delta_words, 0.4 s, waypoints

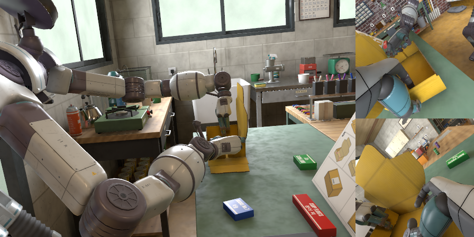R 157 397 1207, 4 26 96, 100 5 -6, 18, tips 29 30 133, 29 82 134, 9 54 91. L 176 420 1413, 2 100 1, 6 -1 100, 10, tips 22 -40 152, 23 -82 155, 9 -59 79. Base. Camera 1280, -2 23 97, 100 9 0

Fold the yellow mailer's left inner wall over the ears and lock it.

R right 6 down 22 near 1 tipaway 1 cw 1 tipleft 2 open 3t496499501i497504500m500500500 L right 2 up 3 away 6 tipnear 8 ccw 1 tipleft 1 close 2t500500500i501504499m500502502 B500500501
